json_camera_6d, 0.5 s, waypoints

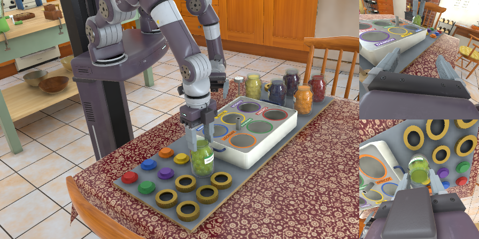R 60 63 1000, 9 87 48, -78 36 -51, 52. L 123 -100 1366, -20 63 -75, -97 -2 24, 94. Base. Camera 660, -10 -87 -48
{"right": {"position": [0.060, 0.063, 1.000], "rotation": [0.619, 0.332, -0.711, -0.780, 0.363, -0.510], "gripper": 0.052}, "left": {"position": [0.123, -0.100, 1.366], "rotation": [-0.132, -0.778, -0.614, -0.972, -0.021, 0.235], "gripper": 0.094}, "base": [0.000, 0.000, 0.000]}

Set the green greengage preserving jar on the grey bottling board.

{"right": {"position": [0.054, -0.009, 0.970], "rotation": [0.632, 0.322, -0.705, -0.769, 0.368, -0.522], "gripper": 0.039}, "left": {"position": [0.123, -0.099, 1.366], "rotation": [-0.132, -0.778, -0.614, -0.972, -0.021, 0.236], "gripper": 0.094}, "base": [0.000, 0.000, 0.000]}
